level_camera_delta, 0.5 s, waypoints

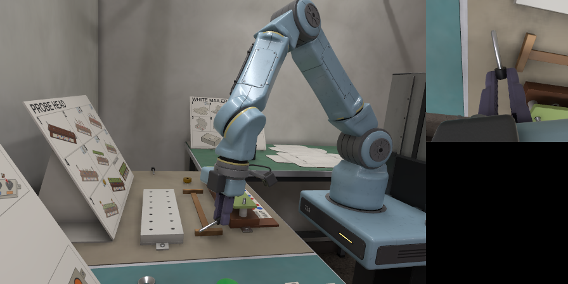R 38 249 545, -9 99 -5, -56 -1 83, 12. Base. Camera 306, 1 17 98, 100 -7 0

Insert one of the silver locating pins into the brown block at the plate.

R520464544535455466488 B500500500
